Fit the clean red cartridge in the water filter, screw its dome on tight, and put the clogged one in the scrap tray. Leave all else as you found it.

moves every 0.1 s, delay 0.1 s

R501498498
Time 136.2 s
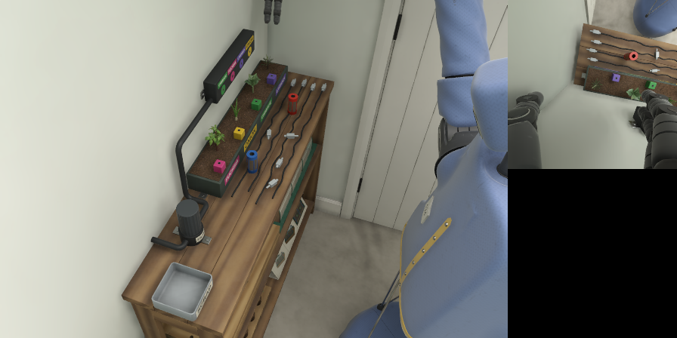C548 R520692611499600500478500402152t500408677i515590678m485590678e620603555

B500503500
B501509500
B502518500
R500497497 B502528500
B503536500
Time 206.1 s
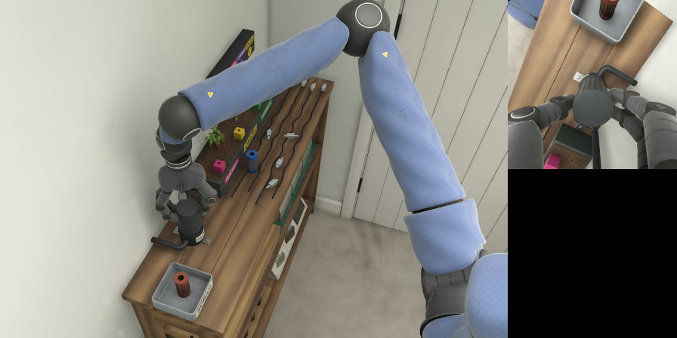C548 R459742436500600500400500502050t500462677i515535678m485535678e560631470

R501499499t500497500i500503500m500503500
Rt500497500i500504500m500503500
Rm500503500
Ri500503500
R500498499501498500500t500499500
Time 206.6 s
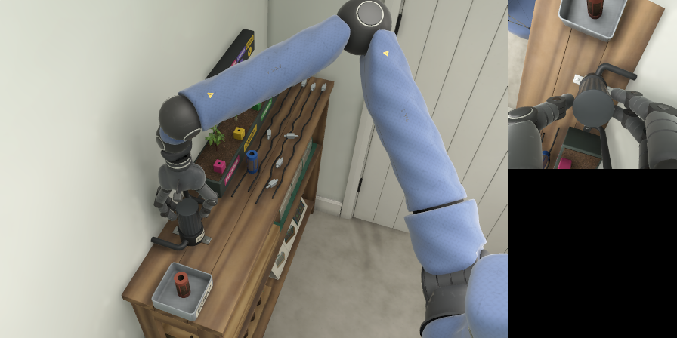C548 R459742436500600500400500506058t500459676i515540678m485539678e560631470

R500498499500484500500t500499500
R501498499500468500500t500499500m500501500
R501498500500458500500e500486490
R501498499500454500500
R501498499500453500500
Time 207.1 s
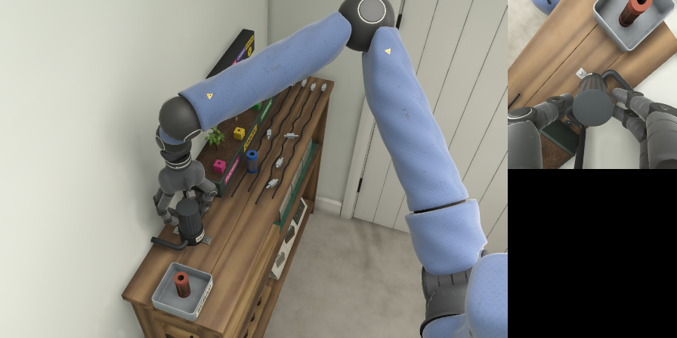C548 R459742436500600500414500449060t500458676i515541678m485540678e561625466

R500499500500453500500
R500499500499453500500
R500498499499453500500
R501497499500453500500
R501498498500453500500e498492491
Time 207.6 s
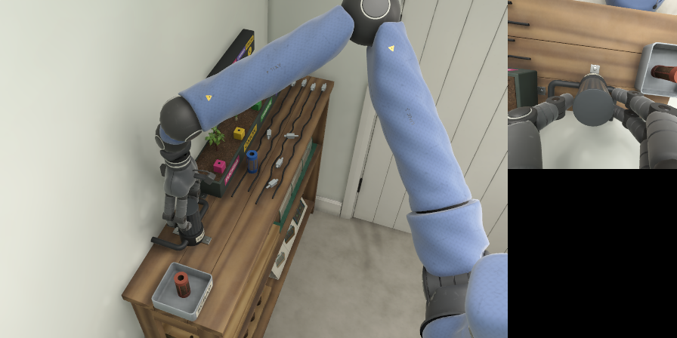C548 R458742437500600500488500401060t500458676i515541678m485540678e561619461

R500498498500453500500
R500499499500453500500
R500498499500452500500
R501498498500451500500
R501498498499451500500
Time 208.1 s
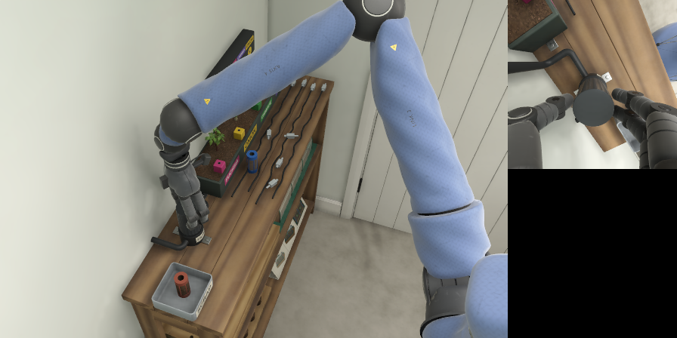C548 R458742436500600500565500424060t500458676i515541678m485540678e560614455

R501498498499451500500e499492492
R501499499500451500500
R501499499500451500500
R501498498499452500500e499496495
R501497498499453501500e500502502
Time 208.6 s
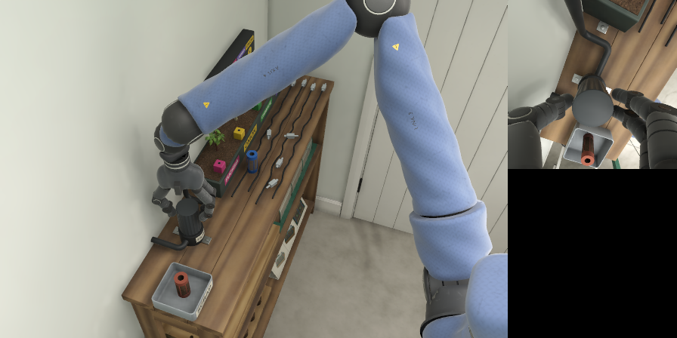C548 R458742436501600500600499508060t500458676i515541678m485540678e559607448

R501498499499453501500e500503503
R501498499500453500500e498503502
R501498499500453500500e497503502
R501499498500453500500e498502501
R501499498500454500500t500505500i500495500m500496500e499506506
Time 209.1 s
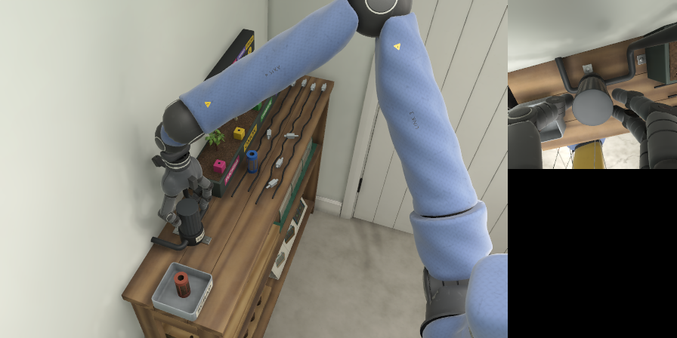C548 R458742436500600500555500583060t500458676i515541678m485540678e560607448

R501498499499456500500e500517519
R501498500499463500500t500505500i500495500m500496500
R501499500500480500500t500504500i500501500m500496500
R501498498501494500500t500501500i500502500m500496500
Rt500510498i500492499m500494499
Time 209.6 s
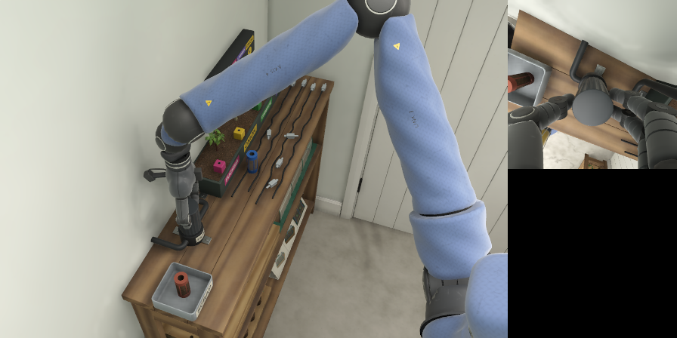C548 R458742436500600500497500600052t500462677i515537678m485536678e561609451

R501499499500505500500t500525492i500480495m500483495e498506506
R501499499500521500500t500538485i500470491m500472491e498511511
R501499499500537500500m500472491
R500499499500545500500m500473492
R500499499501548500500t500533487i500474492m500475493
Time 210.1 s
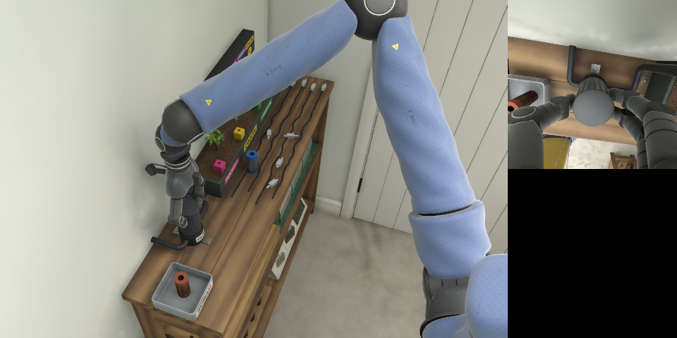C548 R458742436500600500544500590047t500465676i515534677m485534677e561613455

R500499499501549500500t500532488i500475493m500476493e497515514
R501499499500550500500t500531489i500476493m500477494
R501499500500549500500t500530490
R501499500501548500500
R501499499501547500500e498515512
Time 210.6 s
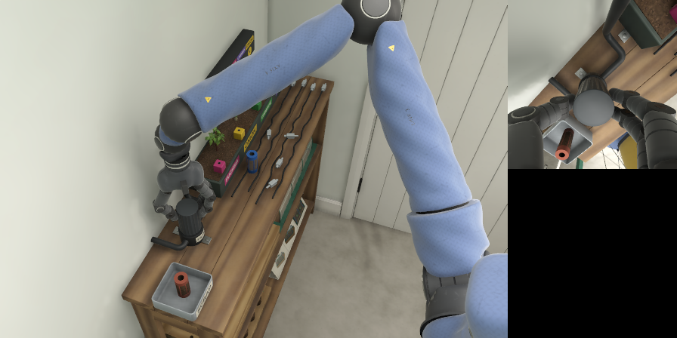C548 R458742436500600500596500527047t500465676i515534678m485534677e560618460

R501499499501547500500
R501499499500547500500t500529490i500477494m500478494
R501499499500547500500
R501499499501547500500e497514510
R501499499501547500500
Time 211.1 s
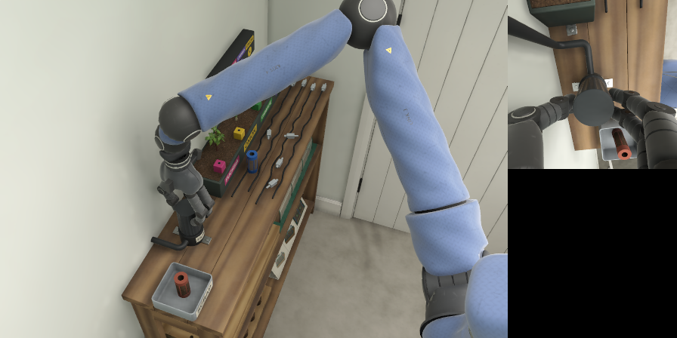C548 R458742436500600500575500434047t500464676i515534678m485534677e560626466

R501499499501547500500
R501499499501547500500
R501499499501547500500e498513509
R501499499500547500500
R501499498500547500500
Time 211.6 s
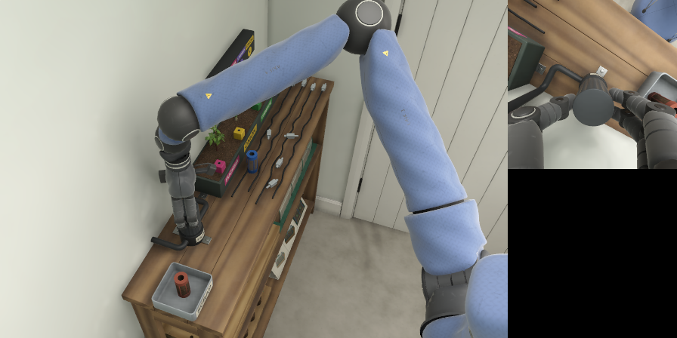C548 R458742437500600499494499400047t500465676i515534678m485534677e560631470

R501499498501547500500
R501499498501547500500e497511506
R501499498501547500500t500528491i500478494m500479495
R501499498501547500500e497511506
R501499498501547500500
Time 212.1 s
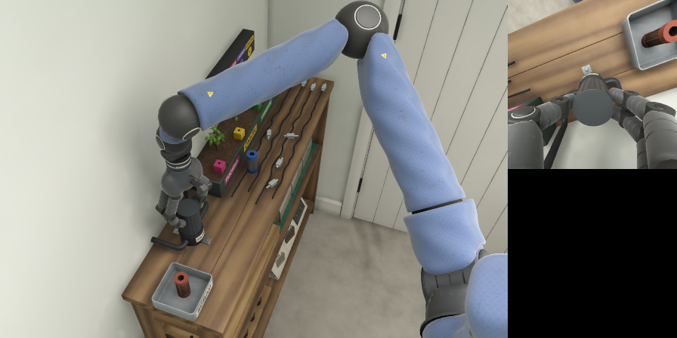C548 R459742437499600500418499443047t500464676i515534678m485534677e560636473

R501499498501546499500t500516496i500488498m500488498e497500499
R501499498501543499500t500502500i500499500m500499500e499483489
R501499498501534500500t500499500i500501500m500501500e500483488
R501499498500517500500t500498500i500503500m500503500
Rt500497500i500503500m500503500
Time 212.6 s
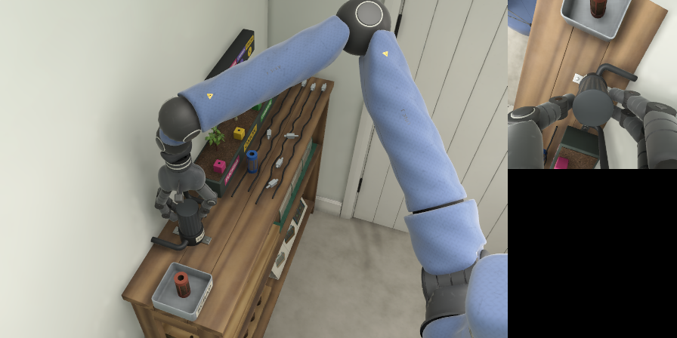C548 R459742436500600500400500506052t500462677i515536678m485537678e560631470

Rt500497500i500504500m500503500
hold
R501498499500497500500t500498500m500502500
R501498499500483500500m500502500
R500498499500466500500i500501500
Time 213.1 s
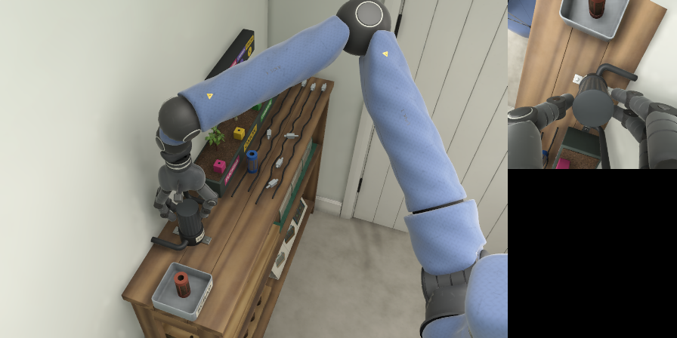C548 R459743436500600500400500495059t500458677i515540678m485540678e560631470

R500498499500457500500e500485489
R501498499500454500500
R501498499500453500500
R500498500500453500500
R500499500499453500500
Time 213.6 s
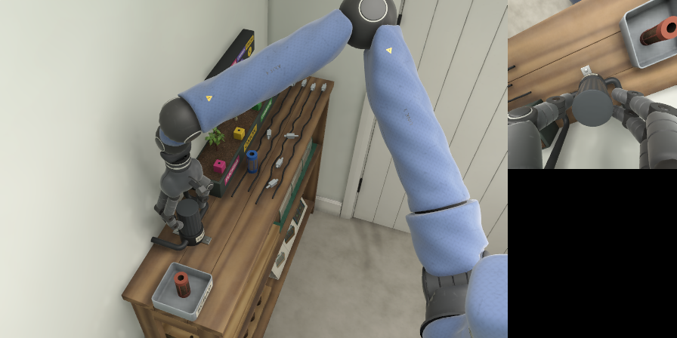C548 R458743436500600500440500420059t500458677i515540678m485540678e560623464

R501498499499453500500
R501498499500453500500
R500498499500453500500
R500498498500453500500e498493493
R501498498500453500500
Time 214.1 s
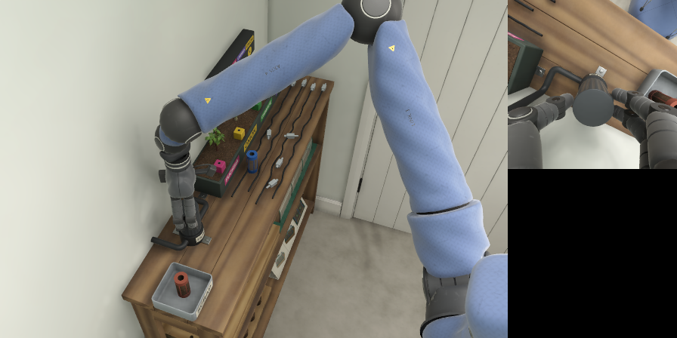C548 R458742436500600500526500403059t500458677i515540678m485540678e560617458

R501498499499452500500
R500498499499451500500
R500498499500451501500
R501498498500451501500
R502498498500451500500
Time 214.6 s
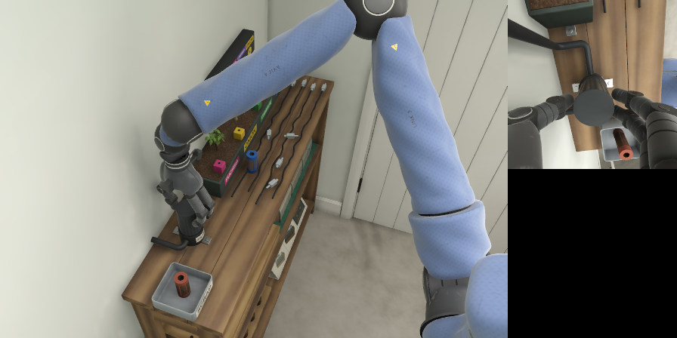C548 R458742436500600500589500455059t500458677i515540678m485540678e560611453

R501499498500451500500e496493489
R500498499499452500500e497498496
R501498499499453500500e498501501
R501498499500453500500e499502502
R501499498500453500500e498503502
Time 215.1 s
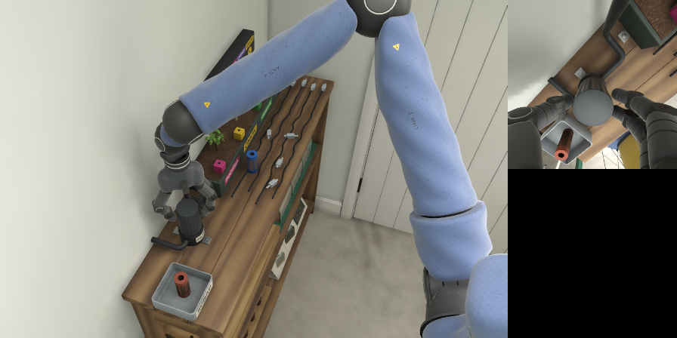C548 R458742436500600500585500552059t500458677i515540678m485540678e560607448

R501498498500453500500e498502502
R501498499499453500500e499502502
R501498499499454500500t500505500i500495500m500496500e500507507
R501499499500456500500e500519521
R501499499500465500500t500505500i500495500m500496500e500523526
